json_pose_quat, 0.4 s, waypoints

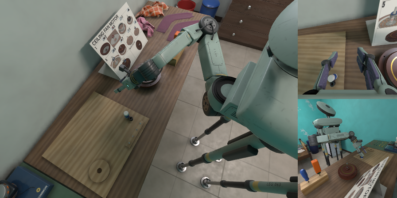R 681 132 935, 61 21 -77, 13 -98 -17, 56. Base. Camera 310 399 1602, 27 -38 -88, -82 -57 -1
{"arm": {"position": [0.681, 0.132, 0.935], "rotation": [0.101, -0.939, -0.034, -0.327], "gripper": 0.056}, "base": [0.000, 0.000, 0.000]}

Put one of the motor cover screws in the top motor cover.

{"arm": {"position": [0.596, 0.248, 0.895], "rotation": [0.073, -0.965, -0.059, -0.245]}}
